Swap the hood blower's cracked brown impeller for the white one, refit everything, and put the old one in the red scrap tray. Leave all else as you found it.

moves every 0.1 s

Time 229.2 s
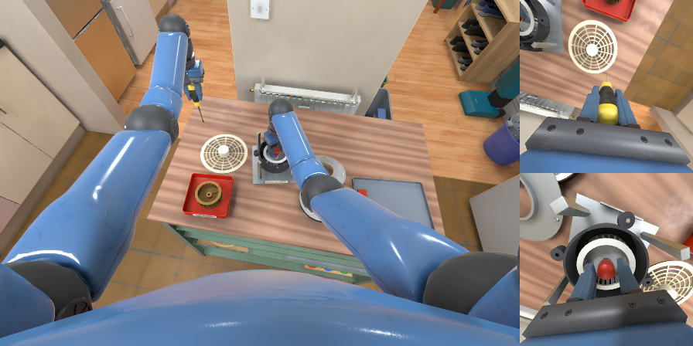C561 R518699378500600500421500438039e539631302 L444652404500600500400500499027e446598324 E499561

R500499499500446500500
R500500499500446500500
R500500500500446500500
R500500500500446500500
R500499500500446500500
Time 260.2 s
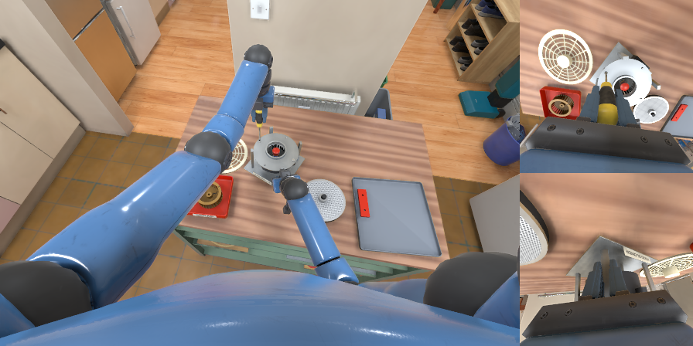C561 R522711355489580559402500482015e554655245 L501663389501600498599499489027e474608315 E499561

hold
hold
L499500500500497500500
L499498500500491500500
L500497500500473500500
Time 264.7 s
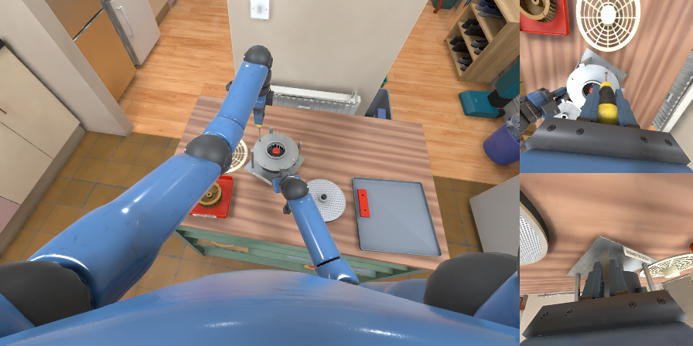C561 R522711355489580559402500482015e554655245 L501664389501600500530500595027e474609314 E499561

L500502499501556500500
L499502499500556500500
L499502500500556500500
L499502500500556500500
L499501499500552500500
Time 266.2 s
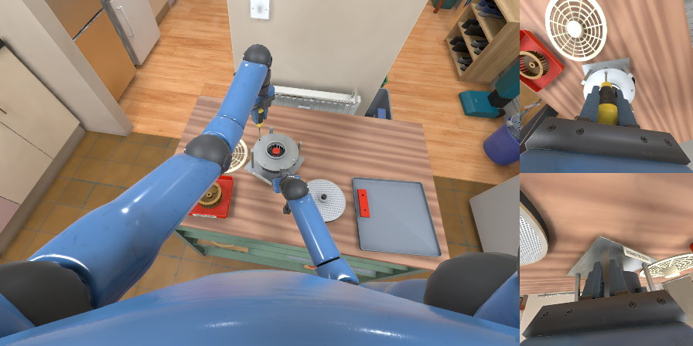C561 R522711354489580559402500482015e554655244 L501663389502600500580499559027e473609314 E499561

L500500500500445500500
L500500500500445500500
L500500499499445500500
L500499500499445500500
L500499500500445500500
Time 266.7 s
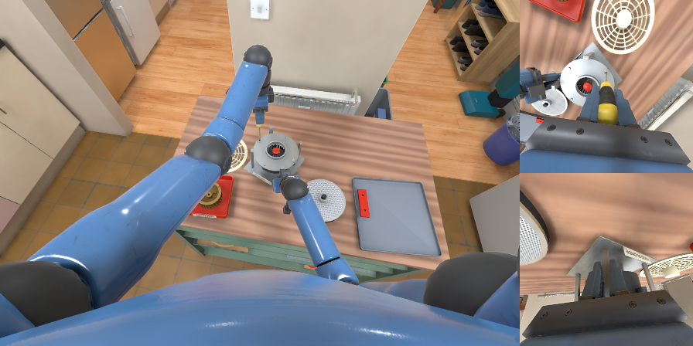C561 R522711354489580559402500482015e554655244 L501663389501600501478499598027e473610314 E499561

L500499500500446501500
L500500499500446500500
L500499500500445500500
L499500499500445500500
L500499500500446500500
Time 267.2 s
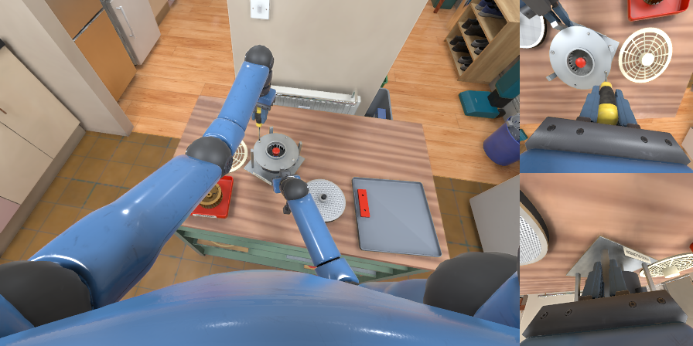C561 R522711354489580559402500482015e554655244 L501663389500600502405499530027e474610313 E499561

L500500499500445500500
L500499500500445500500
L499500499500445500500
L499499499500446500500
L500499499500445500500
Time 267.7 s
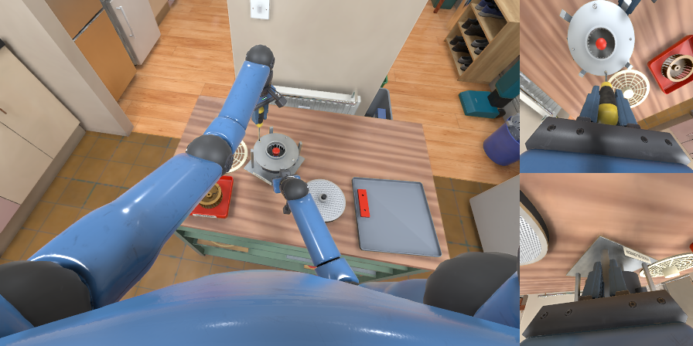C561 R522711354489580559402500482015e554655244 L501663389498600500426499433027e474609314 E499561

L500499500500445500500
L500499500500446500500
L500500500500448500500
L500502499500462500500
L500504499500482500500
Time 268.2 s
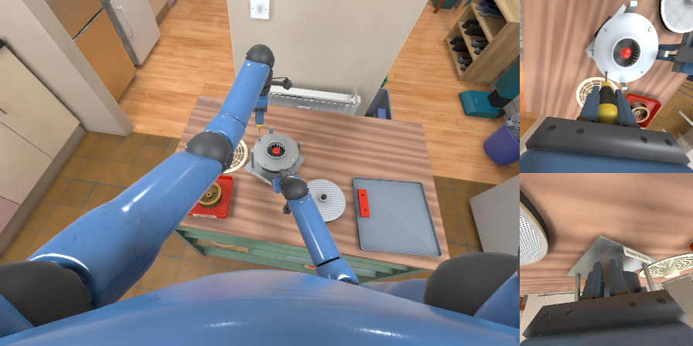C561 R522711354489580559402500482015e554655244 L501663389499600499503499400027e474608315 E499561

L500503500500513500500
L499502500500541500500
L499502500501553500500
L500502500501556500500
L500502500500556501500
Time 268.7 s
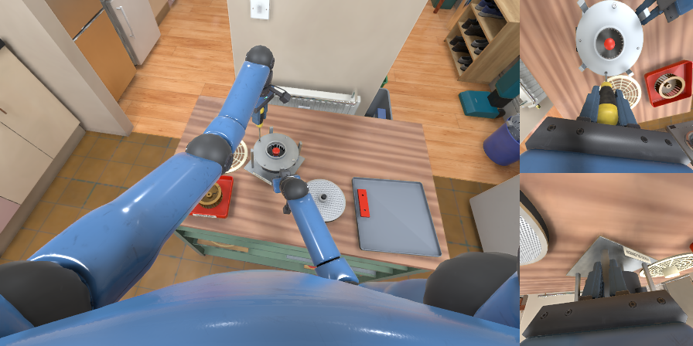C561 R522711355489580559402500482015e554655245 L501664389499600500439499421027e474609314 E499561

L500502500500556501500
L499502500500556500500
L499502500500556500500
L500502500501556500500
L500502500501556500500
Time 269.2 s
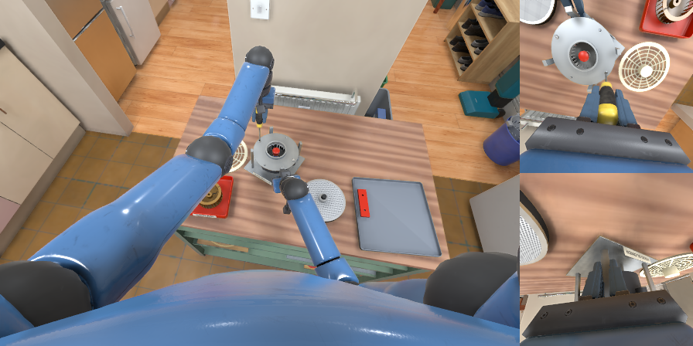C561 R522711355489580559402500482015e554655245 L501664389500600501403499524027e474610314 E499561

L500502500500556500500
L500502500500556500500
L500502500501556500500
L500502500501556500500
L500502500500556500500
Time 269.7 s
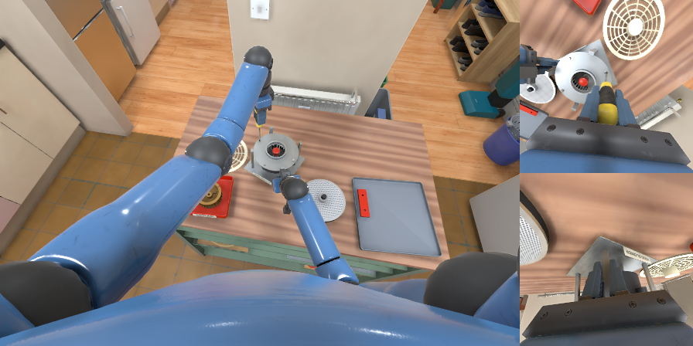C561 R522711355489580559402500482015e554655245 L501664390501600501472499596027e474610314 E499561

L500502500500556500500
L500502500501556500500
L500502499501556500500
L499502499500556500500
L499502500500556500500
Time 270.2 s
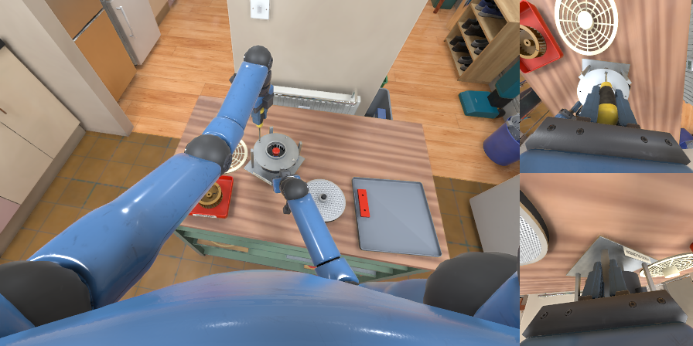C561 R522711355489580559402500482015e554655245 L501664389502600500569499572027e474609314 E499561

L499502500500556500500
L499502500500552500500
L500501499500533500500
L500501499500512500500
L500501500500503500500
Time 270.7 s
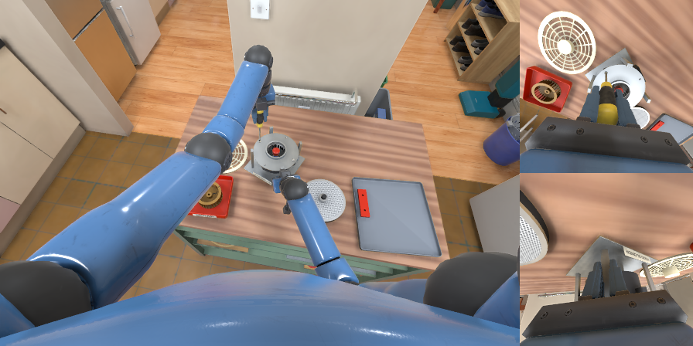C561 R522711354489580559402500482015e554655244 L501664389501600499598499521027e474608315 E499561

hold
hold
L499499499500498500500
L499498499500492500500
L500497500500474500500
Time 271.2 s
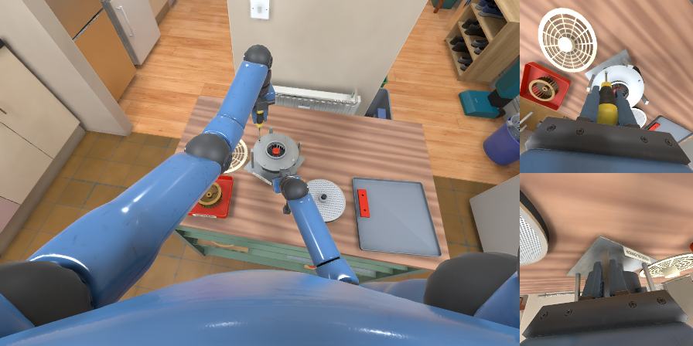C561 R522711354489580559402500482015e554655244 L501663389501600499595499531027e474609314 E499561

L500498500500455500500
L500499500500447500500
L500500500500446500500
L500499500500445500500
L500499499500445500500
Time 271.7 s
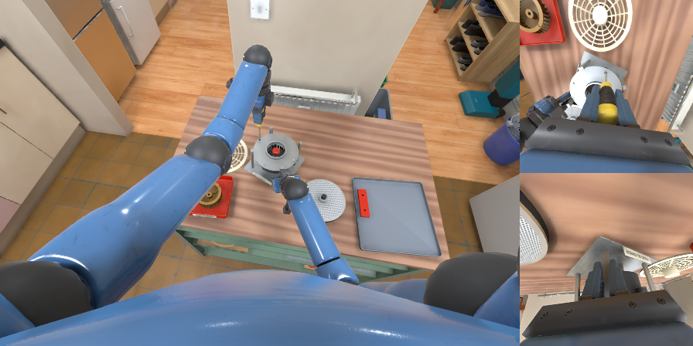C561 R522711354489580559402500482015e554655244 L501663389502600501524499597027e473610314 E499561

L500500499500445500500
L500500500500445500500
L500499500499446500500
L500499500499446500500
L500499500500445500500
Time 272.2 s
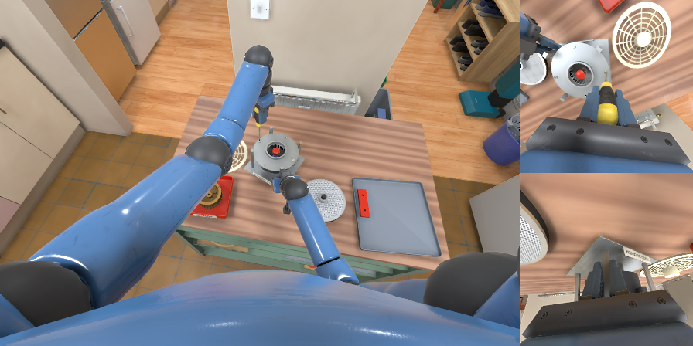C561 R522711354489580559402500482015e554655244 L501663389500600501428499570027e474610314 E499561

L500500499500445500500
L499500499500445500500
L499499500500445500500
L500499500500446500500
L500500499500446500500
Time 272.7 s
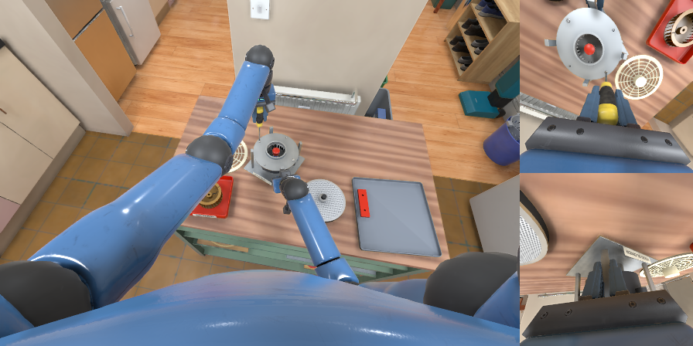C561 R522711354489580559402500482015e554655244 L501663389499600501404499473027e474609314 E499561

L500500499500445500500
L500499499500445500500
L500499500500445500500
L500499500500445500500
L500499500500446500500
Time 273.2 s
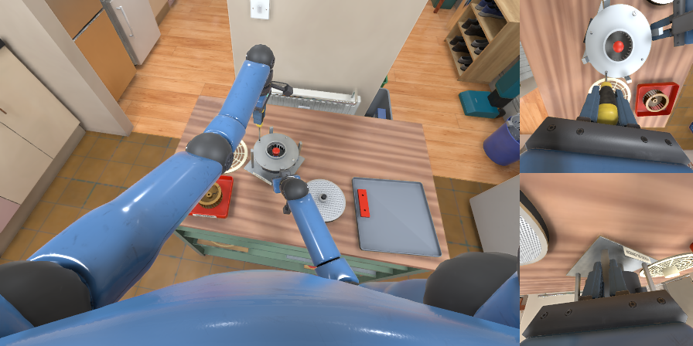C561 R522711354489580559402500482015e554655244 L501663389499600499476499403027e474608314 E499561

L500500499500448500500
L500502499500462500500
L500504499500482500500
L499503500500513500500
L499502500500541500500
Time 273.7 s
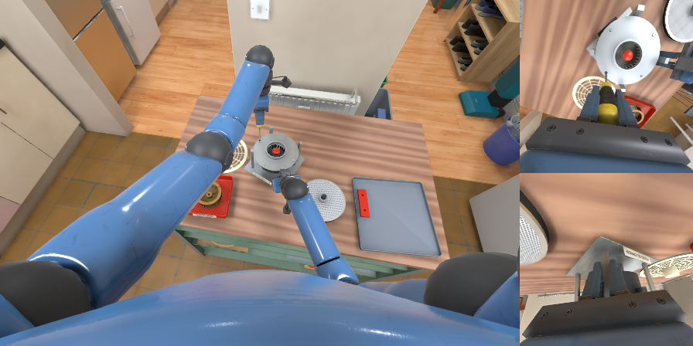C561 R522711355489580559402500482015e554655245 L501664389499600499511499401027e474608315 E499561

L499502500500553500500
L500502500500556500500
L500502500500556500500
L500502500501556500500
L500502500501556500500
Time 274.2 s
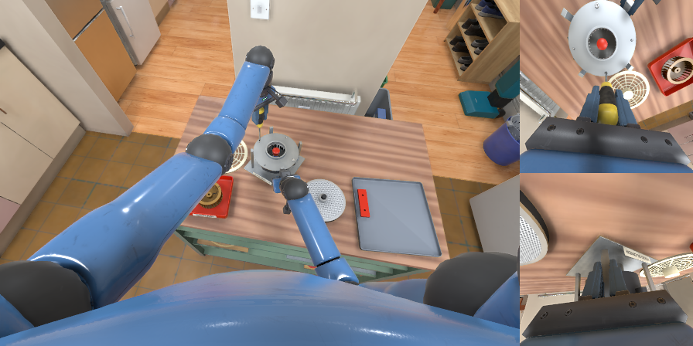C561 R522711355489580559402500482015e554655245 L501664389499600501415499447027e474609314 E499561

L500502500500556500500
L500502500500556500500
L500502500501556500500
L500502500501556500500
L500502500500556500500
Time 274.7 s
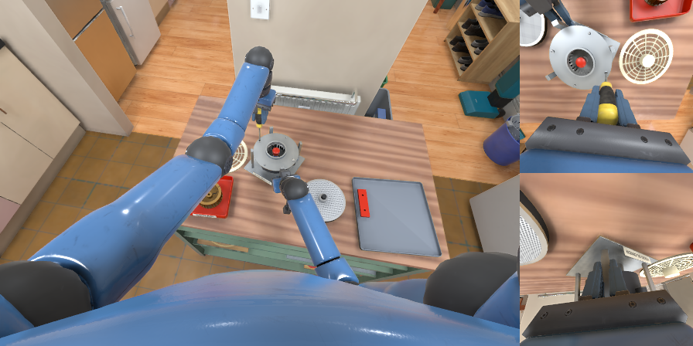C561 R522711355489580559402500482015e554655245 L501664390500600501412499547027e474610314 E499561

L500502500500556500500
L500502500500556500500
L500502500501556500500
L500502499501556500500
L500502500500557500500
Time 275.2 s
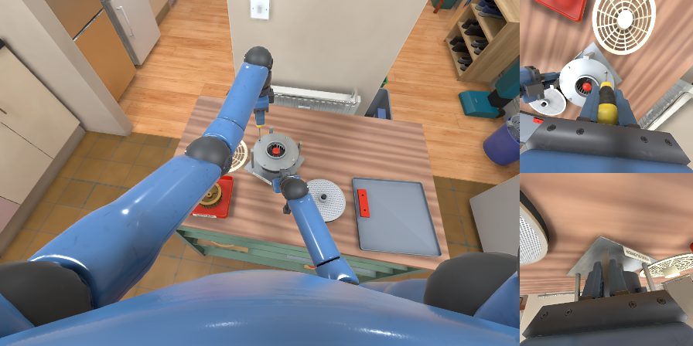C561 R522711355489580559402500482015e554655245 L501664389501600501486499599027e474610314 E499561

L500502500500556500500
L499502499500555500500
L499502499500556499500
L499501500500556500500
L500501499500552500500
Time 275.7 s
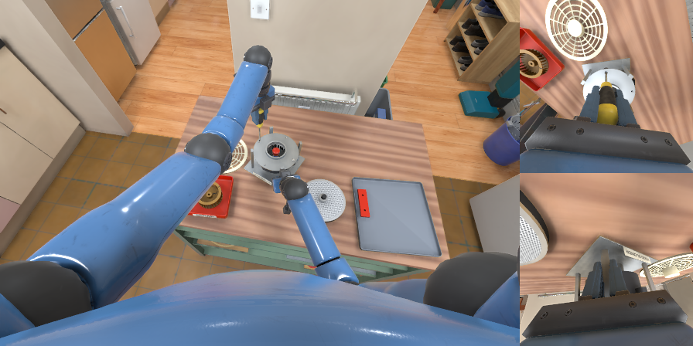C561 R522711354489580559402500482015e554655245 L501664389501600499585499553027e474609315 E499561

L500501499500532500500
L500501500500511500500
hold
hold
L499499499500497500500
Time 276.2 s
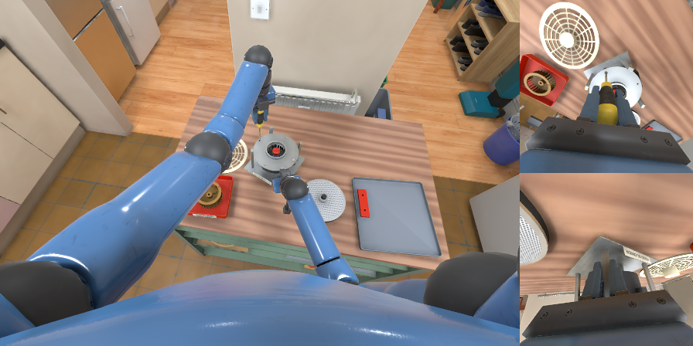C561 R522711354489580559402500482015e554655245 L501664389501600499593499536027e474608315 E499561

L499498499500491500500
L500497500500473500500
L500498500500455500500
L500499500500447500500
L500499500500445500500
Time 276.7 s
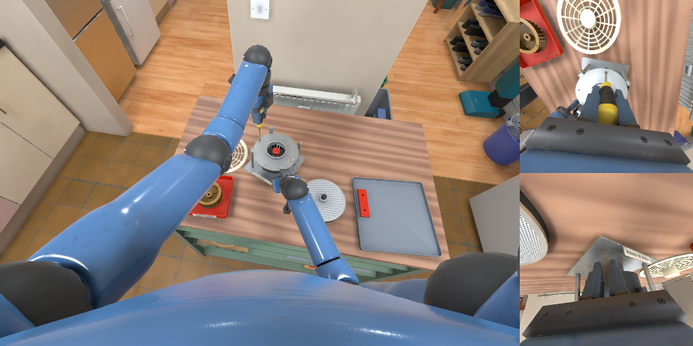C561 R522711354489580559402500482015e554655244 L501663389502600500547499588027e473609314 E499561

L500499500500446500500
L500500499500446500500
L500500499500445500500
L500499500500445500500
L500499500499446500500
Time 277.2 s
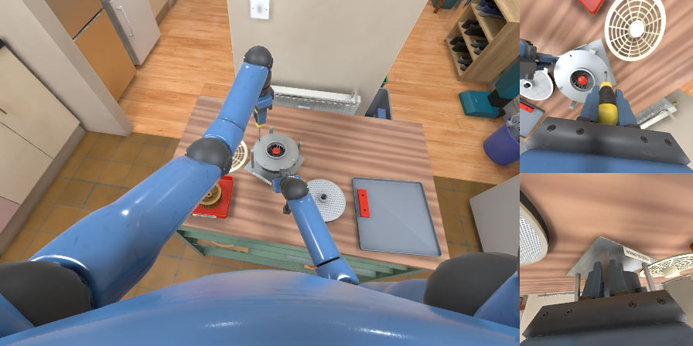C561 R522711354489580559402500482015e554655244 L501663389501600502457499590027e474611313 E499561

L500499500499445500500
L500499500500445500500
L500500499500445500500
L499500499500445500500
L499499500500445500500
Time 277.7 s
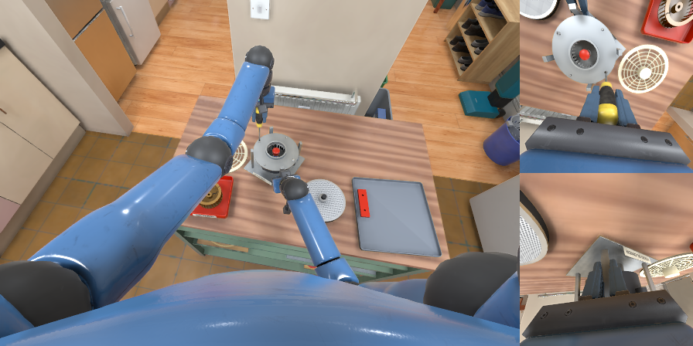C561 R522711354489580559402500482015e554655244 L501663389499600501400499508027e474610313 E499561

L500499500500446500500
L500500499500446500500
L500500499500445500500
L500500499500445500500
L500499500500445500500
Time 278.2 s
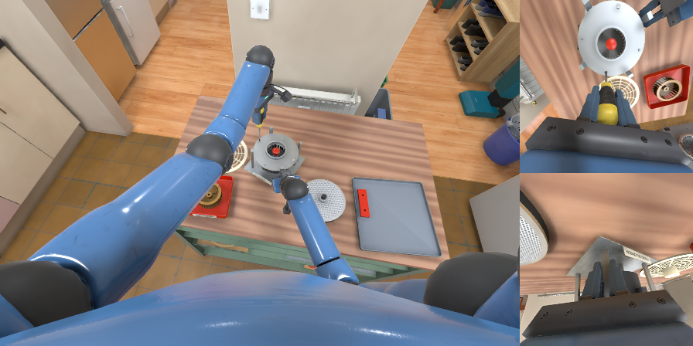C561 R522711354489580559402500482015e554655244 L501663389499600500452499412027e474609314 E499561

L500499500500445500500
L500499499500445500500
L500500499500448500500
L500502500500462500500
L500503500500482500500
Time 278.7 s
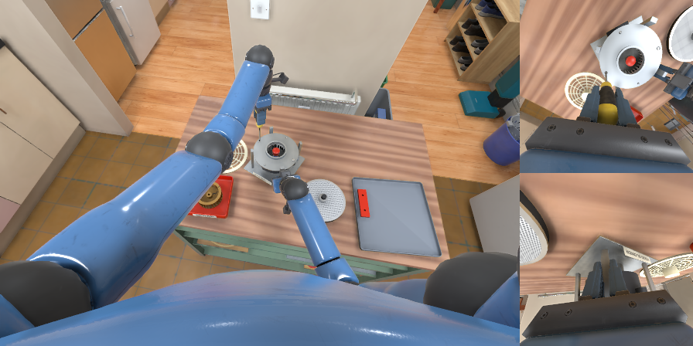C561 R522711354489580559402500482015e554655244 L501664389499600498536499407027e474608315 E499561

L500503500500514500500
L499502500500541500500
L499502500500553500500
L499502500501556500500
L500502500501556500500
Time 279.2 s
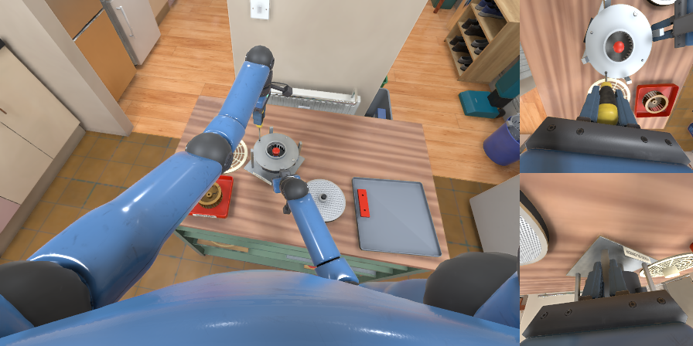C561 R522711355489580559402500482015e554655245 L501664389499600500458499409027e474608315 E499561

L500502500501556501500
L500502500500556501500
L499502500500556500500
L499502500500556500500
L500502500501556500500
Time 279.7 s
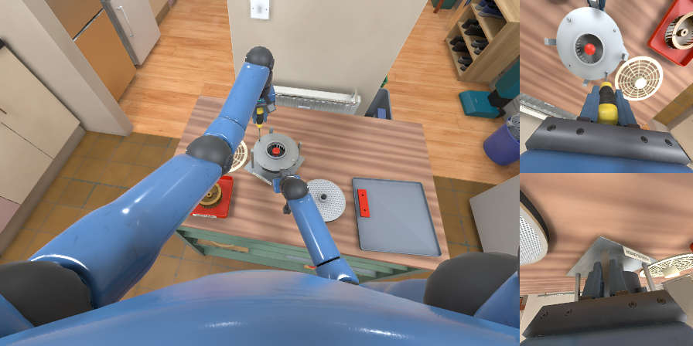C561 R522711354489580559402500482015e554655245 L501664389499600501400499491027e474609314 E499561

L500502500501556500500
L500502500500556500500
L500502500500556500500
L500502500501556500500
L500502500501556500500
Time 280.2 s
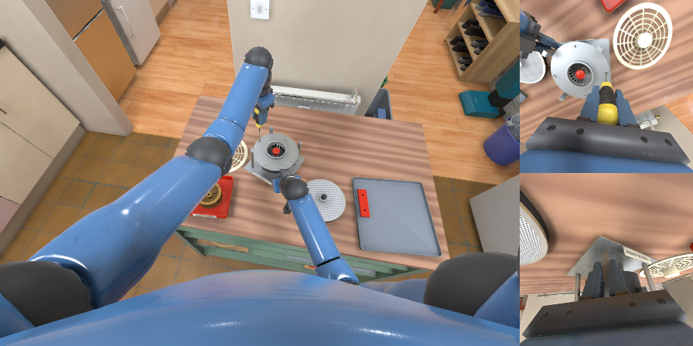C561 R522711354489580559402500482015e554655245 L501664389501600501434499575027e474610314 E499561

L500502500501556500500
L500502500500556500500
L500502500500556500500
L500502500501556500500
L500502499501556500500
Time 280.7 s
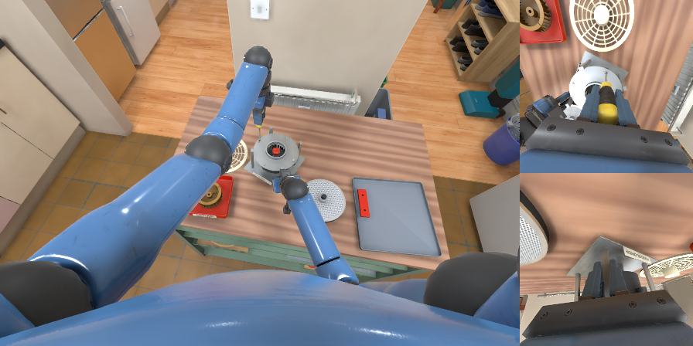C561 R522711355489580559402500482015e554655245 L501664389502600500542499591027e474609314 E499561

L499502500500556500500
L499501500500552500500
L499501500500532500500
L500501500500512500500
hold
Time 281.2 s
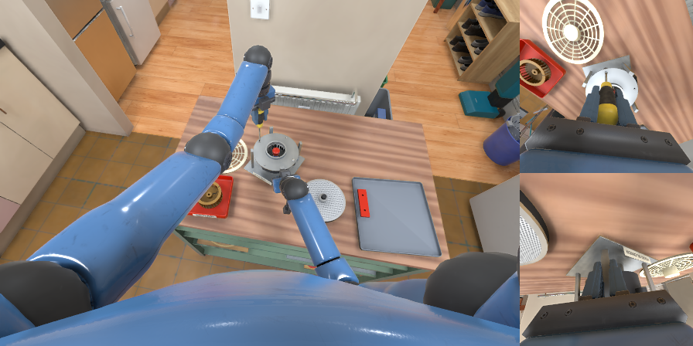C561 R522711354489580559402500482015e554655245 L501664389501600499586499551027e474608315 E499561

hold
L500499499501497500500
L500498499501491500500
L500497500500474500500
L500498500500455500500
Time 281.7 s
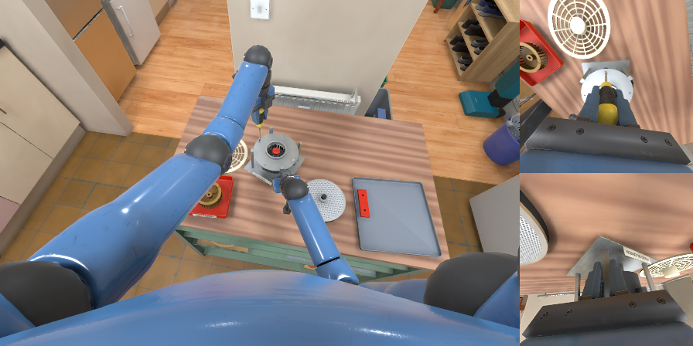C561 R522711354489580559402500482015e554655244 L501663389502600500568499574027e474609314 E499561

L499499500500447500500
L499500500500445500500
L500500500500445500500
L500500500500446500500
L500499500500446500500
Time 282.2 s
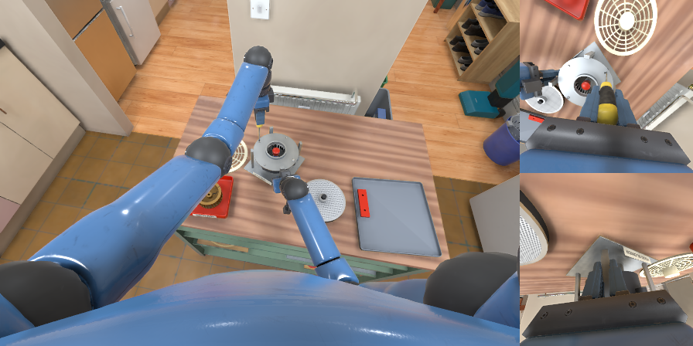C561 R522711354489580559402500482015e554655244 L501664389501600501471499596027e474610313 E499561

L500499500500445500500
L500499499500445500500
L500499500500445500500
L500500500500445500500
L500500500500445500500
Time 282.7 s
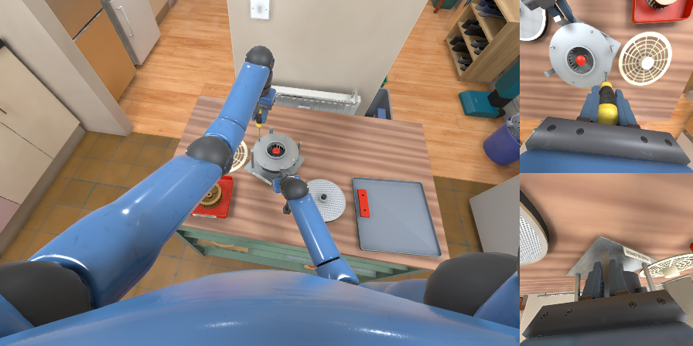C561 R522711354489580559402500482015e554655244 L501663389499600502402499522027e474610314 E499561

L500500499500446500500
L500499499500446500500
L499499499500445500500
L499499499500445500500
L500500500500445500500
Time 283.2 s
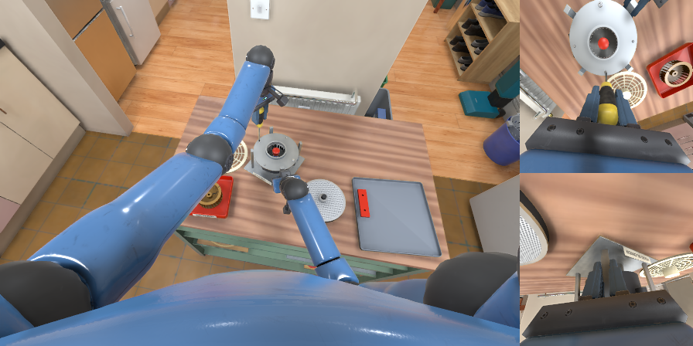C561 R522711354489580559402500482015e554655244 L501663389498600500432499427027e474609314 E499561

L500500500500445500500
L500499499501446500500
L500499499501446500500
L500499499500445500500
L500500500500447500500
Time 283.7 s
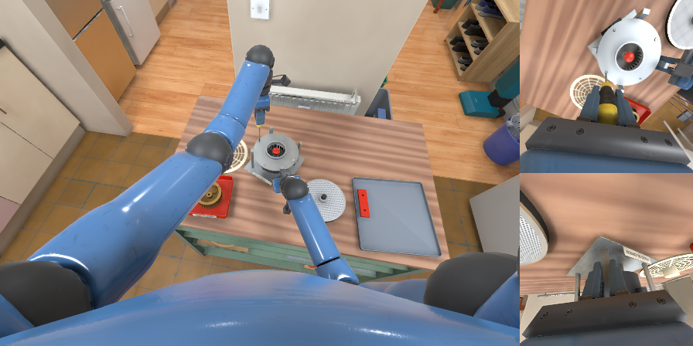C561 R522711354489580559402500482015e554655244 L501663389499600499529499404027e474608315 E499561

L500502500500462500500
L500504500500482500500
L500503500500511500500
L500502500500537500500
L500502500500548500500
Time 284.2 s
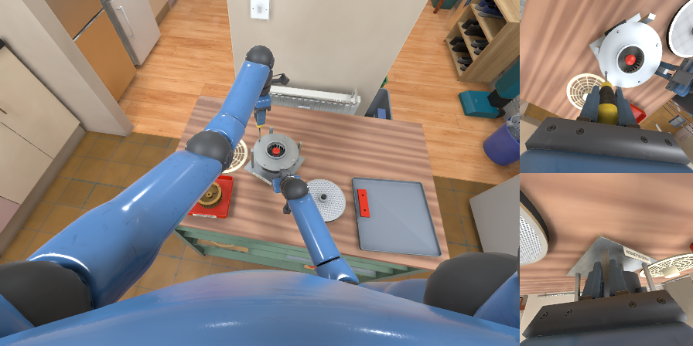C561 R522711355489580559402500482015e554655245 L501664389499600499519499402027e474607315 E499561

L499502500500551500500
L499502500501551500500
L499502500501551500500
L500502500500551501500
L500502500500551501500
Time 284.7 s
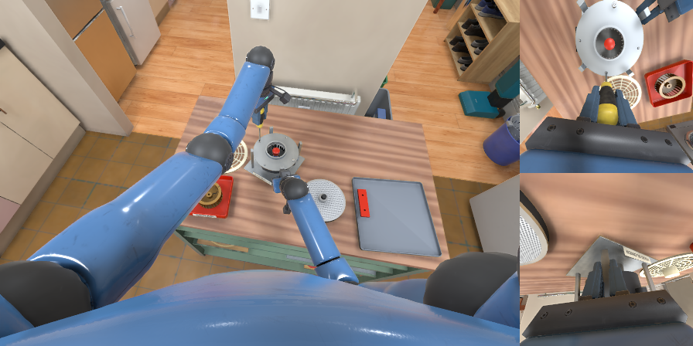C561 R522711355489580559402500482015e554655245 L501664389498600500431499427027e474608315 E499561

L500502500500551500500
L499502500500551500500
L499502500501551500500
L500502500501551500500
L500502500500550500500
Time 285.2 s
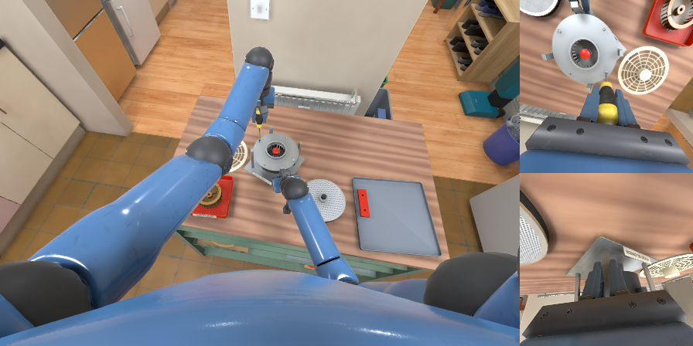C561 R522711355489580559402500482015e554655245 L501664390500600501401500514027e474610314 E499561

L500502500500551500500
L500502500501551500500
L500502500501551500500
L500502500501551500500
L500502500500547500500
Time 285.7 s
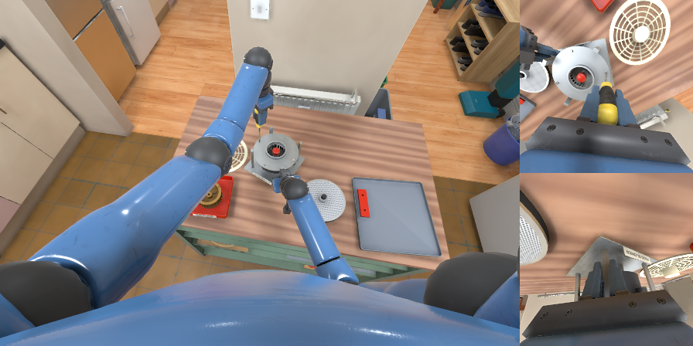C561 R522711355489580559402500482015e554655245 L501664389501600501452499588027e474610314 E499561

L500501500500530500500
hold
hold
hold
L500501500501513500500
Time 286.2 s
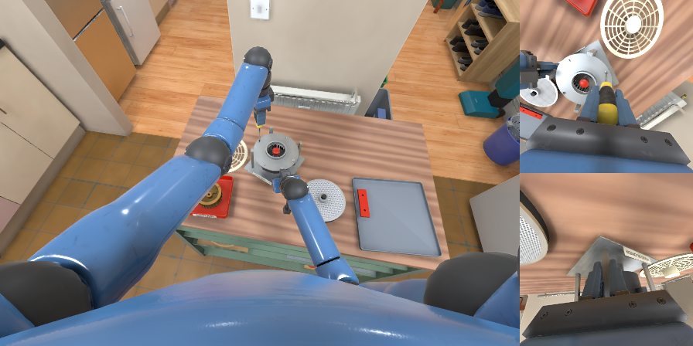C561 R522711354489580559402500482015e554655245 L501664389501600501470499595027e474610314 E499561

L500501500500522500500
L500501500500516500500
hold
hold
L500501500500522500500
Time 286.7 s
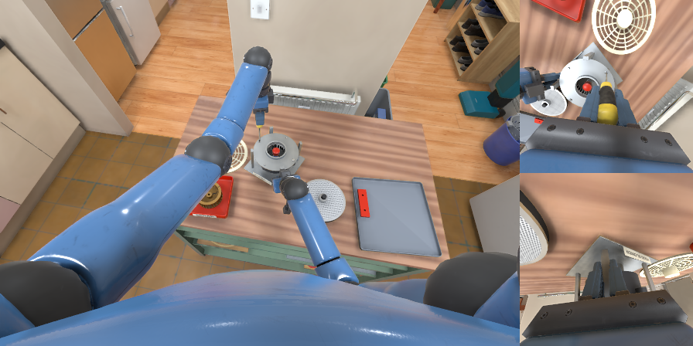C561 R522711354489580559402500482015e554655245 L501664389502600501492500600027e474610314 E499561

L500501500500543500500
L500501499501550500500
L500501499501548500500
L500501500500531500500
L500501500500513500500
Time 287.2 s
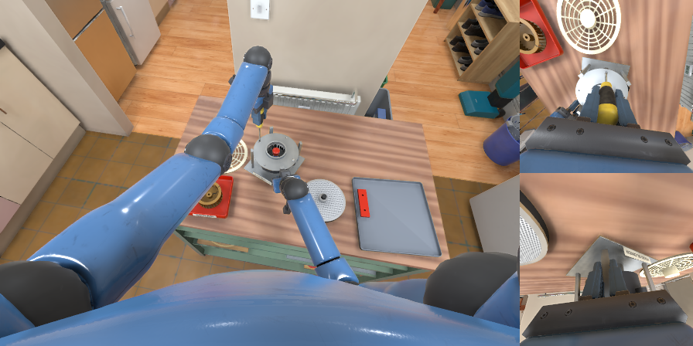C561 R522711355489580559402500482015e554655245 L501664389502600500557499582027e474609314 E499561

hold
hold
L500501500500513500500
L500501500500523500500
L500501500500518500500
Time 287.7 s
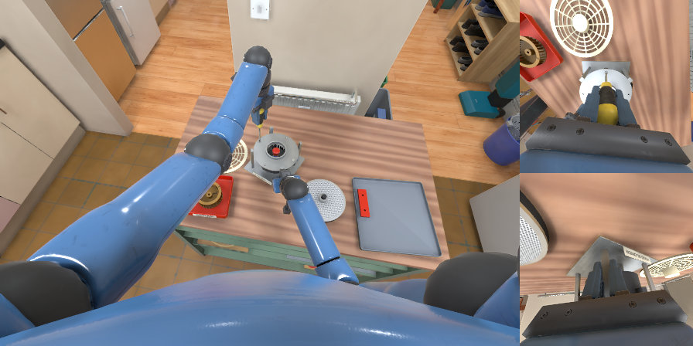C561 R522711354489580559402500482015e554655245 L501664389502600499570499572027e474609314 E499561

hold
hold
L500501500500500500500
L500500500500497500500
L500496500500497500500
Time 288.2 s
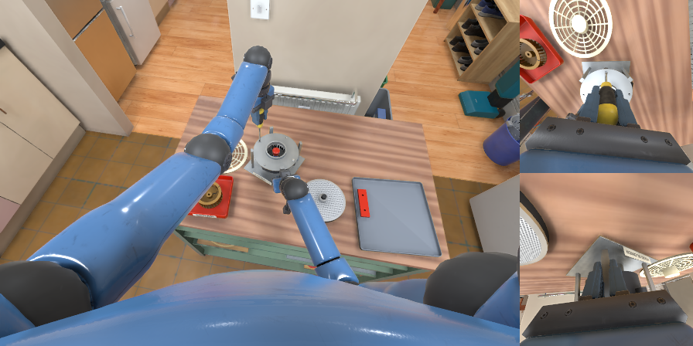C561 R522711354489580559402500482015e555655245 L501664389502600499571499570027e474609314 E499561

L500492500500495500500
L500493500500478500500
L500497500500459500500
L500500499500451500500
L500500500500450501500
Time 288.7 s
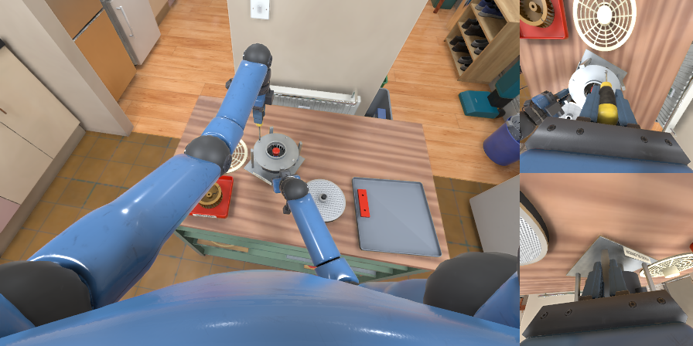C561 R522711354489580559402500482015e555655244 L501662389502600500527499596027e473610314 E499561

L500499500500450501500
L501499500500453500500
L501500499500471499500
L500500500500490500500
hold
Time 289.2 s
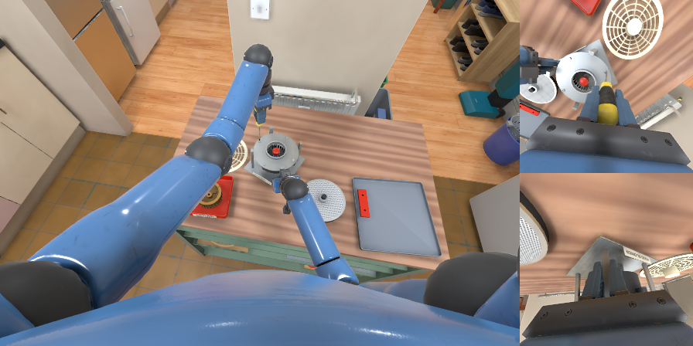C561 R522711354489580559402500482015e555655244 L501662389501600501463499593027e474610314 E499561

L500499500
hold
hold
L501499499
hold
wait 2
